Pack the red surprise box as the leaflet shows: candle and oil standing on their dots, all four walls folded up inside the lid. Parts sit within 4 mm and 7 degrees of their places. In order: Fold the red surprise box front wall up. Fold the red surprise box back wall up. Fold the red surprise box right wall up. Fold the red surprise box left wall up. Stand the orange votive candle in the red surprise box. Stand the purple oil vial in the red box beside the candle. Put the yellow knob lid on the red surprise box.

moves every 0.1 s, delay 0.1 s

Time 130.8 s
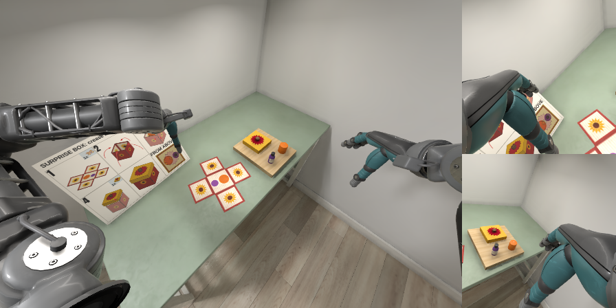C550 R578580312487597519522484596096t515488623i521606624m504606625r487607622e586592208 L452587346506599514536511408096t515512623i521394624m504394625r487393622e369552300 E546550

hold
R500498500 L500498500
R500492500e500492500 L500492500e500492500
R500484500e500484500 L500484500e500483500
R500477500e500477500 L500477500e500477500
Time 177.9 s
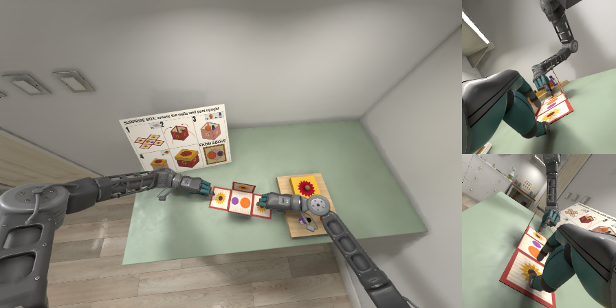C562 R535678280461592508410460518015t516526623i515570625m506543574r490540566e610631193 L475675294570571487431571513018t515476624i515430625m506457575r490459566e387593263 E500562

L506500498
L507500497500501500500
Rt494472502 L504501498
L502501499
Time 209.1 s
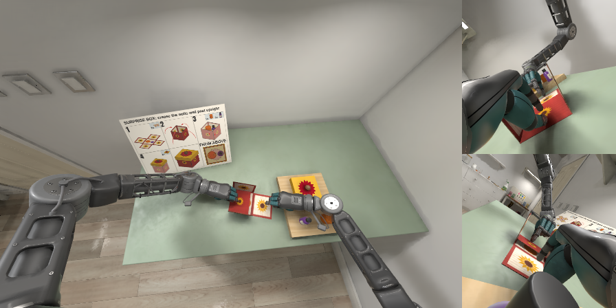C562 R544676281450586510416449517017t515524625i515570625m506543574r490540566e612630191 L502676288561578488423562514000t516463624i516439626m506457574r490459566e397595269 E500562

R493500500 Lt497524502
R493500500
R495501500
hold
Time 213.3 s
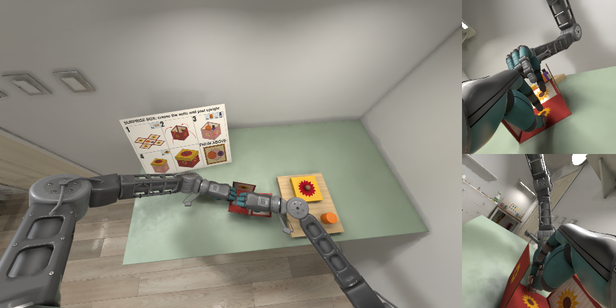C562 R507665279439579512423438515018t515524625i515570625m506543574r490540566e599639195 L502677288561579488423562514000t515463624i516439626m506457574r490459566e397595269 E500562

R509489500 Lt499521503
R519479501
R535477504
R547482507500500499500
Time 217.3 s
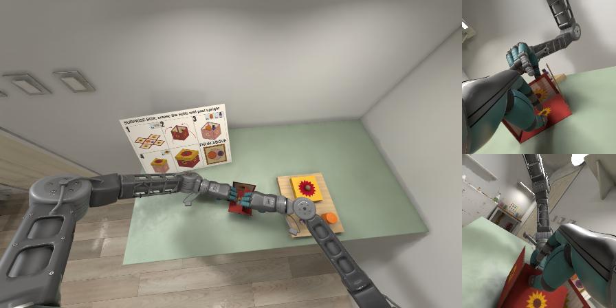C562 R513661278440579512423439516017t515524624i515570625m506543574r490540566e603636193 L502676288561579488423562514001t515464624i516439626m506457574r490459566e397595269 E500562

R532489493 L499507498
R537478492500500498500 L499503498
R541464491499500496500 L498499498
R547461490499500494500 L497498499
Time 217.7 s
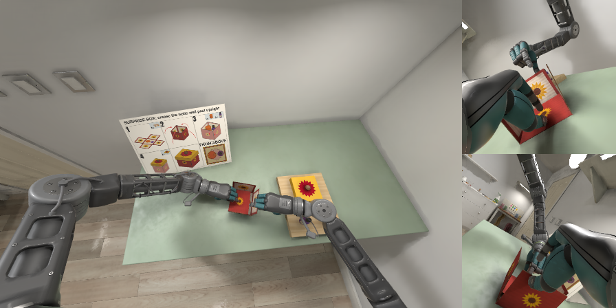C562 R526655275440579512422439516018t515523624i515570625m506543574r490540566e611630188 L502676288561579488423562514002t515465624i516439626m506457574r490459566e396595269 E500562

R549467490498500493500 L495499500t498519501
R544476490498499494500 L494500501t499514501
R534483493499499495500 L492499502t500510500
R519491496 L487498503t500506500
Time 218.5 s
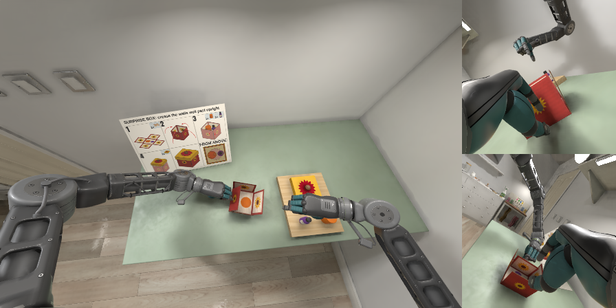C562 R550638270449586510416448516018t515523624i515570625m506543574r490540566e622615180 L495672289560579488422561514016t514478626i516439626m506457574r490459566e391590268 E500562

L479449504499500496500t501501498i499490500
L469444502499500496500
L460450497499501497500
L450464491e463478462
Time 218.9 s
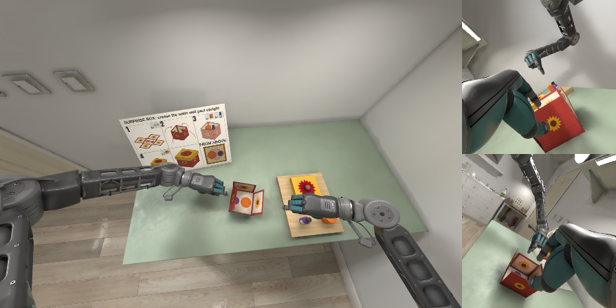C562 R550638270449586510416448516018t515523624i515570625m506543574r490540566e622615180 L487655290563577488425564514020t515477624i515428626m506457574r490459566e381580262 E500562

L443476486500500500500e462488452
L438485483500500502500e464493446
Re503498501 L437486483e469496444
L436486484500501502500
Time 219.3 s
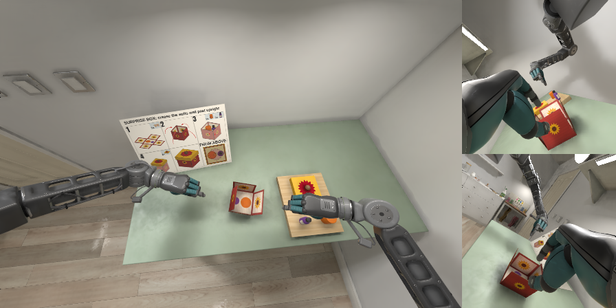C562 R550639270449586510416448516018t515523624i515570625m506543574r490540566e622615180 L465643285563577489425564514020t515477624i515428626m506457574r490459566e366573244 E500562

L438488484500501502500
L447490486500501502500
L460492490
L478495495
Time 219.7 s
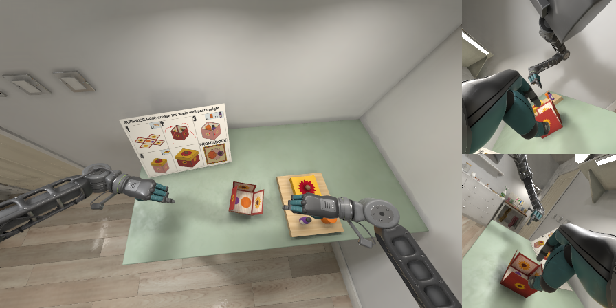C562 R550639270449586510416448516018t515523624i515570625m506543574r490540566e623614180 L438637278561578489423562515020t515477624i515428626m506457574r490459566e357571220 E500562

hold
L499501500
L500501500500500501500
hold
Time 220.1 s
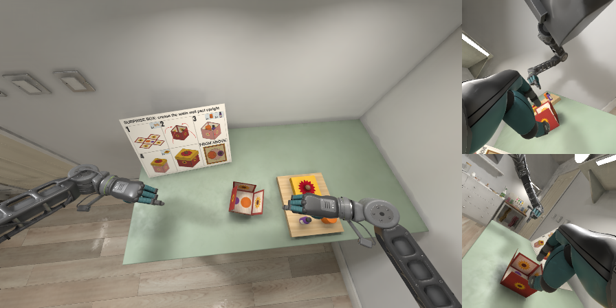C562 R550639270449586510416448516018t515523624i515570625m506543574r490540566e623614180 L434636277561578489423562515020t515477624i515428626m506457574r490459566e357571219 E500562

hold
hold
hold
L501500501
R500500501
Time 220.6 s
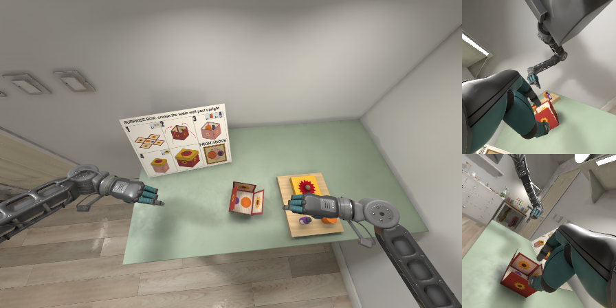C562 R550639270449586510416448516018t515523624i515570625m506543574r490540566e623614180 L434636277560579489423561515020t515477624i515428626m506457574r490459566e357571219 E500562

hold
hold
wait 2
Rt500497501i500505501m500500504
Rt500486502i502516502m499502520
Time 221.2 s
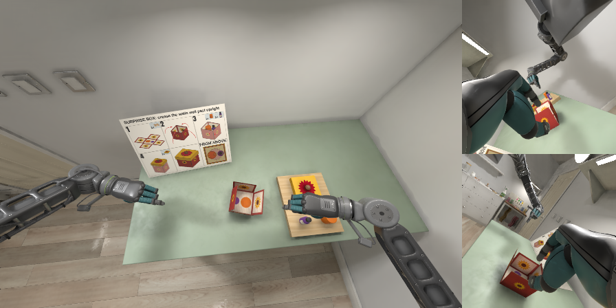C562 R550639270449586510416448516018t515523624i515570625m506543574r490540566e623615181 L434636277560579489423561515020t515477624i515428626m506457574r490459566e357571219 E500562

Rt500474501i505528501m498523542
Rt501469498i506528499m499554545
Rt501477497i506520497m501554530
Rm502541509
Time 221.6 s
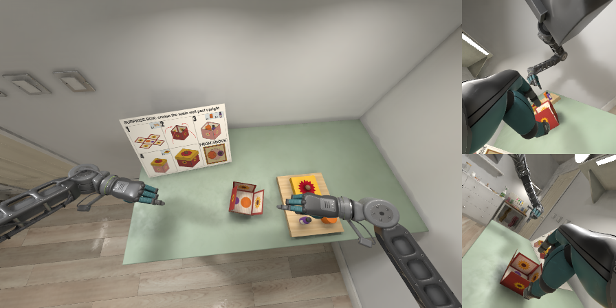C562 R550639270449586510416448516078t515495625i521600626m504577623r490540566e623615181 L434636277560579489423561515020t515477624i515428626m506457574r490459566e357571219 E500562

Ri502504499m501519500
hold
B500501499
Rm500501500 B500506492
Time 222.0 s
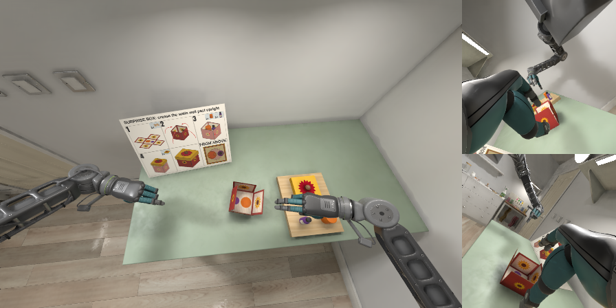C562 R550639270449586510416448516096t515488623i523605624m506605625r490540566e623615181 L434636277560579489423561515020t515477624i515428626m506457574r490459566e357571219 E500562

B499516478
L499500500 B497529462
B495540447
B493549436
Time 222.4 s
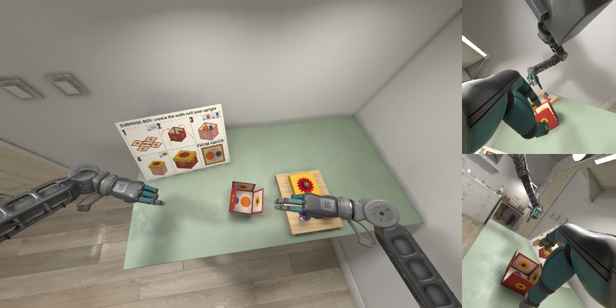C562 R550638270450586510416449516096t515488623i523605625m506606625r490540566e620615178 L435637277560579489423562515020t515477624i515428626m506457574r490459566e355571222 E500562

B490554428
B486557424
B483556425
B482551429
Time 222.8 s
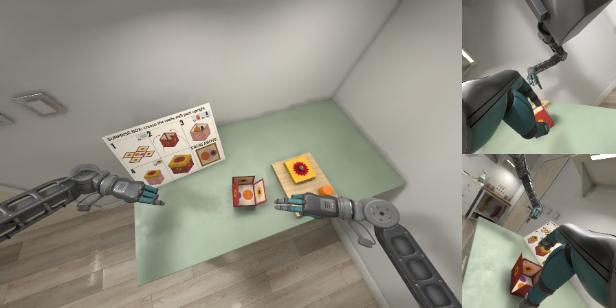C562 R550639270449586510416448516096t515488623i523605625m506606625r490540566e620615176 L434637277560579488423561515020t515477624i515428626m506457574r490459566e355571222 E500562

B482544437
R501500501 B484534449
B487524464
B492513480
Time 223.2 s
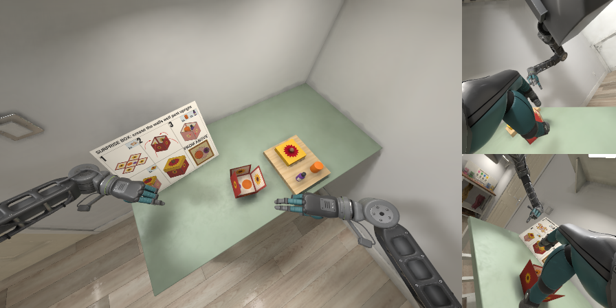C562 R550639270449586510416448516096t515488623i523605625m506606625r490540566e623615181 L434636277560579488423561515020t515477624i515428626m506457574r490459566e357571219 E500562

hold
hold
hold
hold
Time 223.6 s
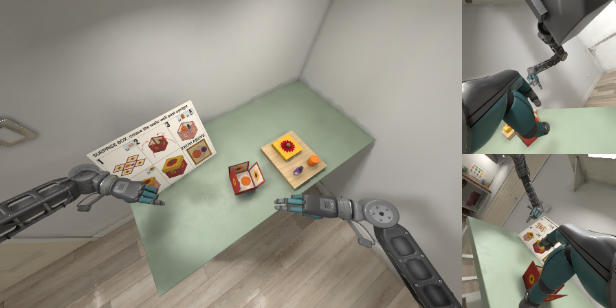C562 R550639270449586510416448516096t515488623i523605625m506606625r490540566e623615180 L434637277560579489423561515020t515477624i515428626m506457574r490459566e357571219 E500562

hold
hold
hold
R510501512498508497500t500511501i500488501m500488500
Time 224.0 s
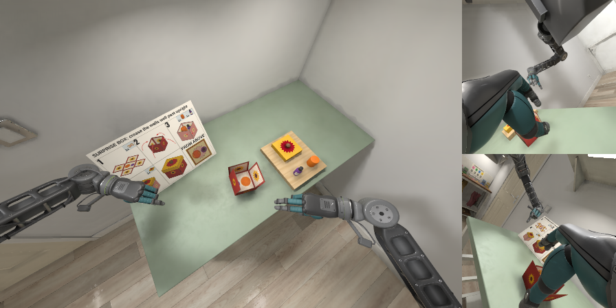C562 R550639270449586510416448516096t515488623i523605625m506606625r490540566e623615181 L434636277560579489423561515020t515477624i515428626m506457574r490459566e357571219 E500562

R520503525496516494500
R530504536494523491500t499514501i500488500m500488500
R534504541494526490500t499512500i501491499m500488500
R535505544493528489500t500505500i500499500m500497500
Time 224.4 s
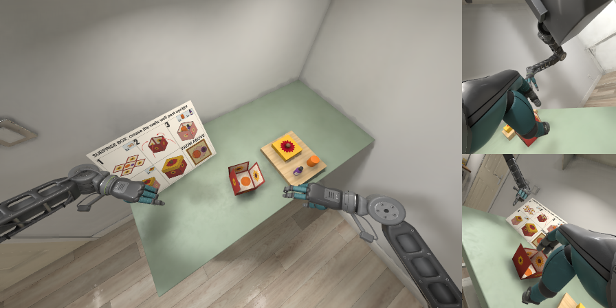C562 R561641283463592516419460543073t515503625i523590625m506592625r490540566e626611183 L434636277560579489423561515020t515477624i515428626m506457574r490459566e357571219 E500562

R536505545493528489500t501520499i500491500m500490499r500500498
R536505545494528489500t500503500i500498500m500498500r500499500
R536505545494528489500t501520499i500488500m500489499r500500499
R535506545493529489500t500495500i500499500m500499500r500500501
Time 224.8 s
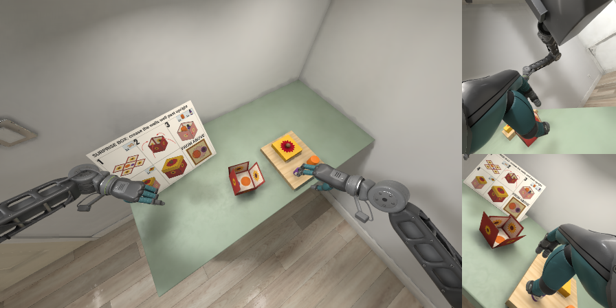C562 R575643299481597517435475571056t515514624i523585625m506585625r490540565e631606190 L434637277560579489423561515020t515477624i515428626m506457574r490459566e357571219 E500562

R536505546493529489500
R537505547493529488500r500500501
R537507546494528488500
R532514545494526489500
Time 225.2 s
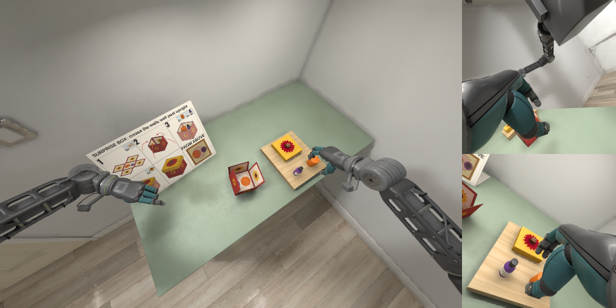C562 R592646320504600508469493595058t515510624i523583625m506584625r490540566e634603210 L435637277560579489423561515020t515477624i515428626m506457574r490459566e357571219 E500562

R525523540495523491500
R512529528497514494500
R501530514
R497521504
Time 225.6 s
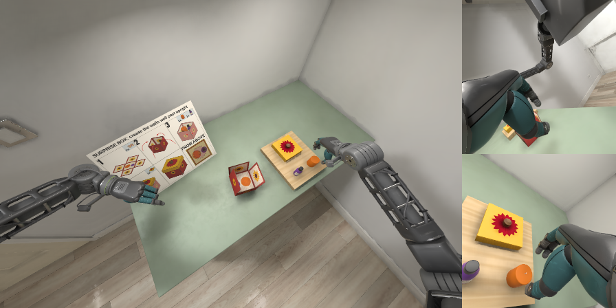C562 R599656331514599501490500599059t515510624i523583625m506584625r490540566e626613222 L434636277560579489422561515020t515477624i515428626m506457574r490459566e357571219 E500562

R498509501
hold
hold
R501509498
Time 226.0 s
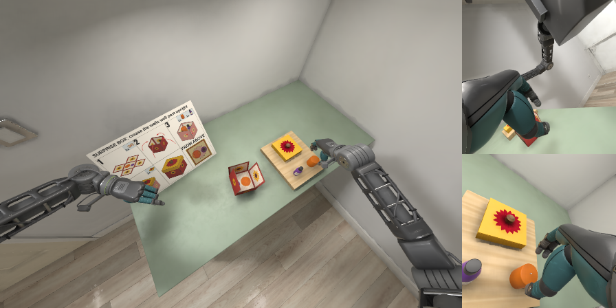C562 R598658332514599502490500599059t515510624i523583625m506584625r490540566e626614222 L434636277560579489423561515020t515477624i515428626m506457574r490459566e357571219 E500562

R503517497
R503523497
R501522499t500502500
R500517500t500507500i500498500m500498500
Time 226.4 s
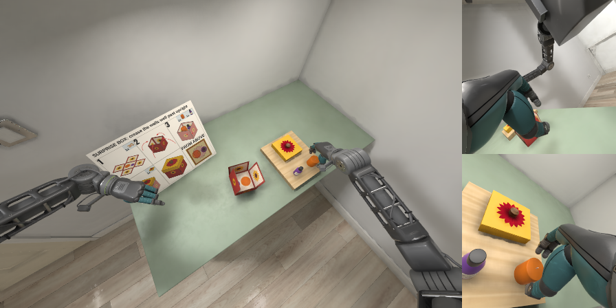C562 R599665331514599501490500599059t515510624i523583625m506584625r490540566e625615221 L434637277560579489423561515020t515477624i515428626m506457574r490459566e357571219 E500562

R500510500t500503500m500497500
Rt500506500i500497500r500500499
R500501500t500498500i500499500r500500501
Rr500500501
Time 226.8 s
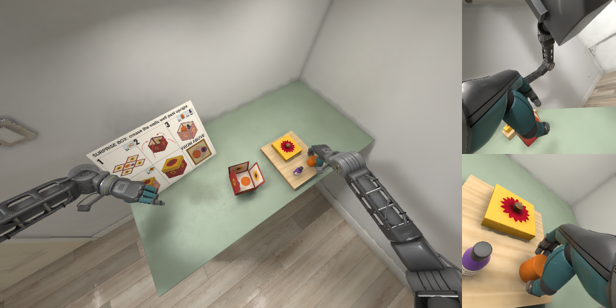C562 R599669331514599502490500599051t515515624i523581625m506581625r490540566e624617220 L434636277560579489423561515020t515477624i515428626m506457574r490459566e357571219 E500562

Rt500510500i500489500m500489500r500500501
Ri500488500
Rt500511500i500488500m500489500
Rt500499500i500500499m500501500
Rt500506498i500498499m500499499r500500498
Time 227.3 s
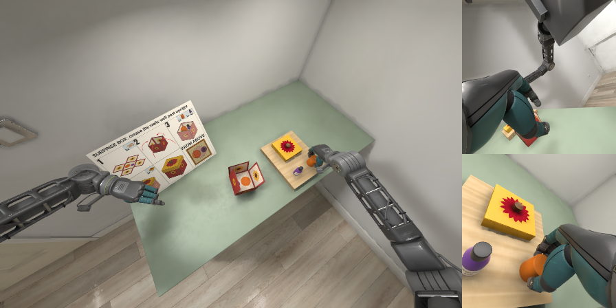C562 R599669331514599502490500599037t515521625i524572626m506572625r490540567e624617220 L434636277560579489423561515020t515477624i515428626m506457574r490459566e357571219 E500562

Rt501514496i499495498m500497498r500500497
Rt501517496i499493499m500494498
Rt501515497i499492499m500493498r500500497
R500497500t501515497i499490498m500491498r500500497
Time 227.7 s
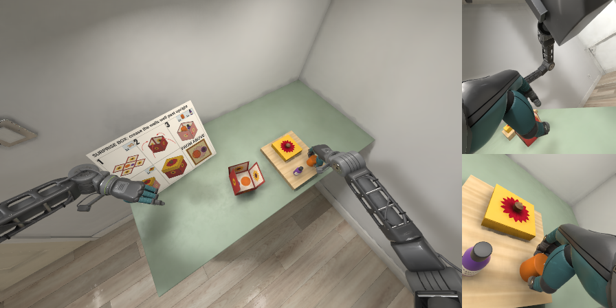C562 R599669331514599502490500599035t515523624i524573625m506573625r490540564e624617220 L434636277560579489423561515020t515477624i515428626m506457574r490459566e357571219 E500562

R500491500
R500481500r500500497
R500469501
R500459500t502516496m500493498r500501497
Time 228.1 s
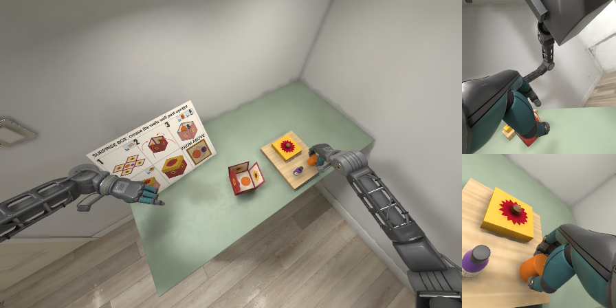C562 R599664331514599502490500599035t515522624i524572625m506572625r490540560e625614220 L434636277560579489423561515020t515477624i515428626m506457574r490459566e357571219 E500562

R500455500
R501464500
R500481500r500501498
hold
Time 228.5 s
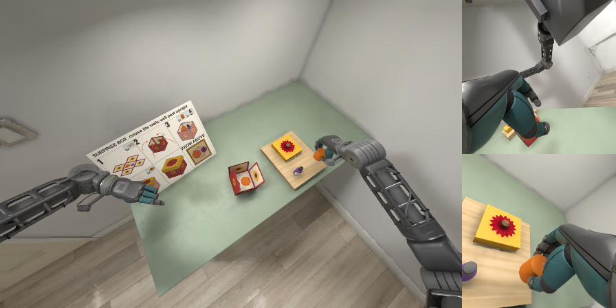C562 R599648331514599502490500599035t516522624i524572625m506572625r490541558e628610222 L434637277560579489423561515020t515477624i515428626m506457574r490459566e357571219 E500562

hold
Rr500501499
R491499498
R473498493500499501500
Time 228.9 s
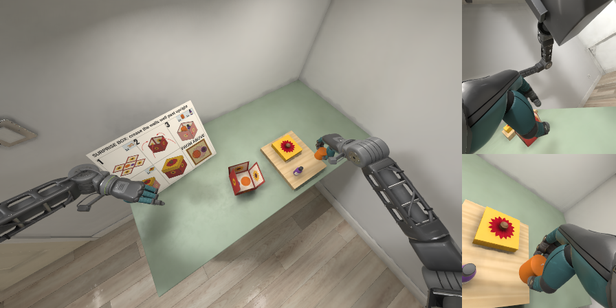C562 R599648331514599502490500599035t516522624i524572625m506572625r490542556e628610222 L434636277560579489423561515020t515477624i515428626m506457574r490459566e357571219 E500562

R454498488500497502500
R442498485500496502500
R436498483499496502500
R434498482499496502500
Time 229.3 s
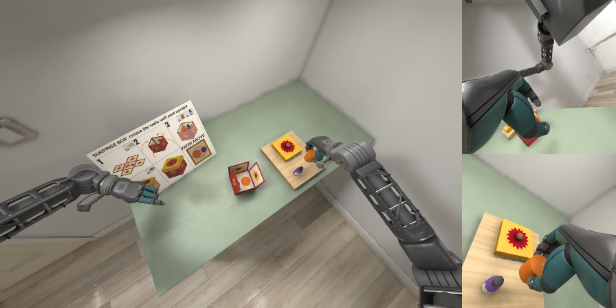C562 R583647327512599502486500599035t516522624i524572625m506572625r490543556e625614224 L434637277560579489423561515020t515477624i515428626m506457574r490459566e357571219 E500562

R434498482500496502500
R434497483500496503500
R435497483500496503500
R435497483500496502500
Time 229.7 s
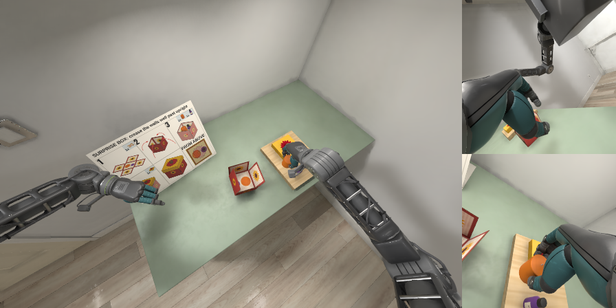C562 R553646319508600502480499598035t516522624i524572625m506572625r490543556e612625231 L434637277560579489423561515020t515477624i515428626m506457574r490459566e357571219 E500562

R435498482500496502500
R434497482499496503500
R440497484499496502500
R452498487500497502500
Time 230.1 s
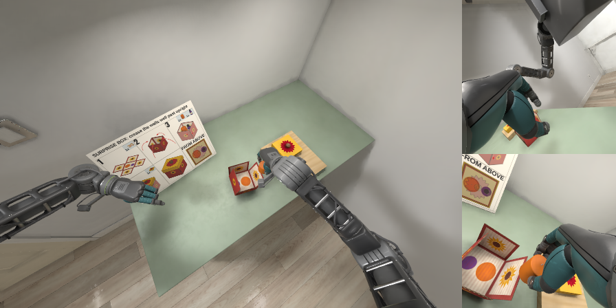C562 R529645312506600502476499597035t516522624i524572625m506572625r490543556e601631237 L434637277560579489422561515020t515477624i515428626m506457574r490459566e357571219 E500562

R469499492
R486500496
Rt500516497m500492498
hold
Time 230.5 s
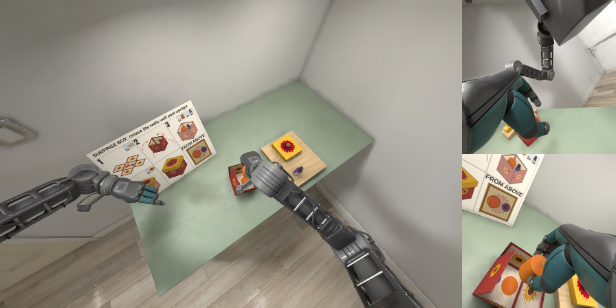C562 R515644308504600503473499596035t516522624i524572625m506572625r490543556e591634241 L434636277560579489422561515020t515477624i515428626m506457574r490459566e357571219 E500562

hold
R503511500500498500500
R506523501500497500500
R506537500
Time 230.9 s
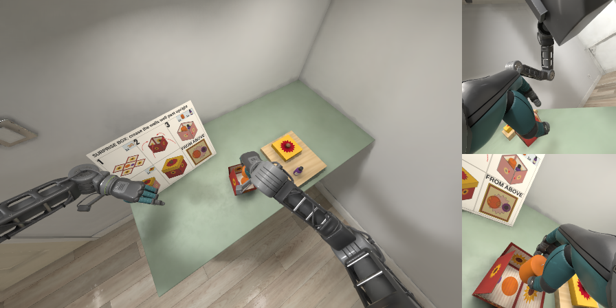C562 R516647309504600503472499596035t515522624i524572625m506572625r490543556e593634238 L434636277560579489422561515020t515477624i515428626m506457574r490459566e357571219 E500562

R502543500500499500500
R499546500
R500542500
R501532500e503502492
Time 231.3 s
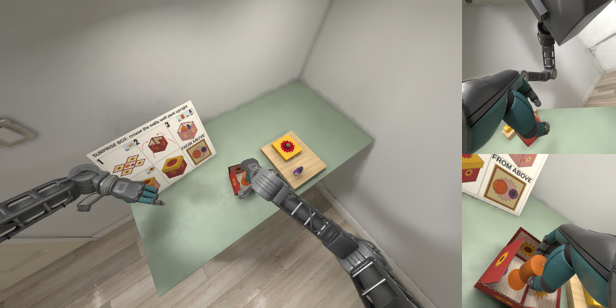C562 R516664309504600502470499596035t515522624i524572625m506572625r490543556e595636232 L434636277560579489422561515020t515477624i515428626m506457574r490459566e357571219 E500562

R500521500
R500509501
hold
hold
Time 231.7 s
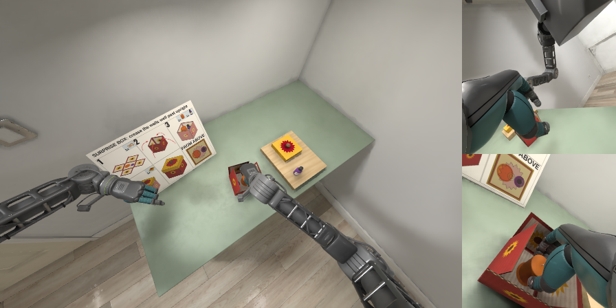C562 R517672309504600503471499596035t515522624i524572625m506572625r490543556e595636231 L434636277560579489423561515020t515477624i515428626m506457574r490459566e357571219 E500562

hold
R500500500
R500501500
R500503500
R500504500
R499504500
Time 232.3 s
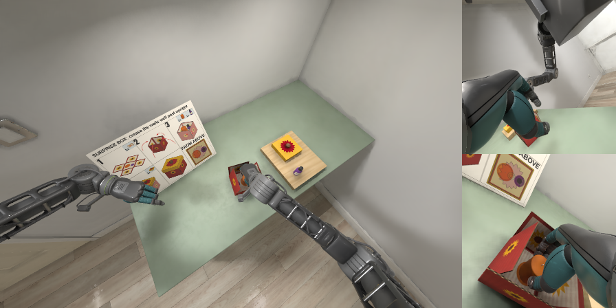C562 R517672309504600503471499596035t515522624i524572625m506572625r490543556e595636230 L434636277560579489423561515020t515477624i515428626m506457574r490459566e357571219 E500562

R499505499
R500500500t502517496i499492499m500492497
hold
hold
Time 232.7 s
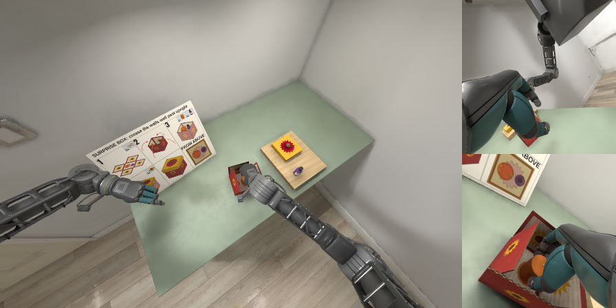C562 R517673309504600503471499596035t515522624i524571625m506572625r490543556e595637230 L434636277560579489423561515020t515477624i515428626m506457574r490459566e357571219 E500562

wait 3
Rt501509498i499495499m500496499
Rt500501500i500499500m500499500
Rt500498500i500502500m500502500
Rt500496500i500504500m500504500
Ri500504500
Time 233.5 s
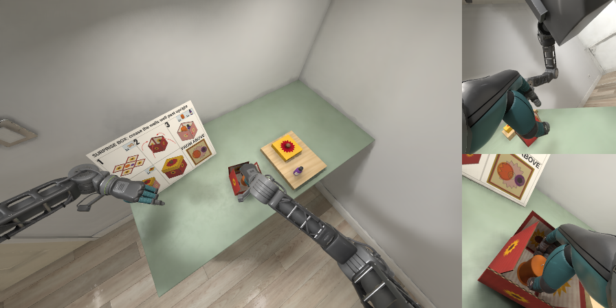C562 R517673309504600503471499596039t515519624i524574626m506574625r490543556e595637230 L434636277560579489423561515020t515477624i515428626m506457574r490459566e357571219 E500562

hold
Rr500498504
Rr500499505
R500494500r500499506
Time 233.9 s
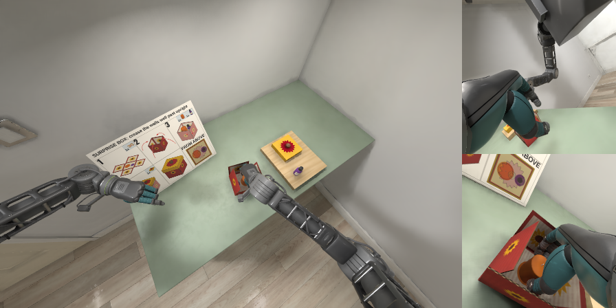C562 R517673309504600503471499596044t515517624i524576626m506576625r490542558e595637230 L434636277560579489423561515020t515477624i515428626m506457574r490459566e357571219 E500562

R500482500r500499506
R500466500r500499505
R500450500
R509446501500500501500r500500502
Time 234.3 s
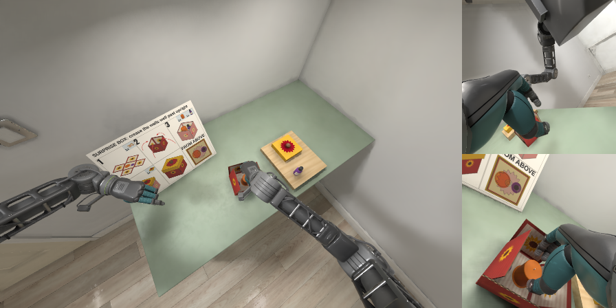C562 R517663309504600503471498596044t515517624i524576626m506576625r490540565e595636232 L434636277560579489423561515020t515477624i515428626m506457574r490459566e357571219 E500562

R528456504499502503500
R548474506498504504500
R560488507498505505500
R563497507498505506500
